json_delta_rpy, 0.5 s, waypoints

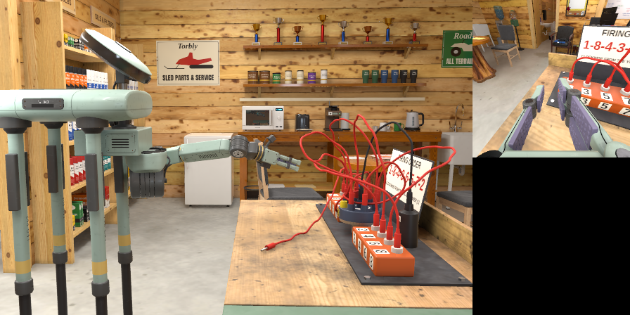R 746 359 182, 90 29 -33, 30 -95 0, 24. Base. Camera 563 -1468 432, -3 99 -12, 100 3 0

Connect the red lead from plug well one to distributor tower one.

{"arm": {"position": {"x": -121.7, "y": -72.0, "z": -11.9}, "rotation": {"roll": -5.6, "pitch": 17.1, "yaw": 23.1}}}
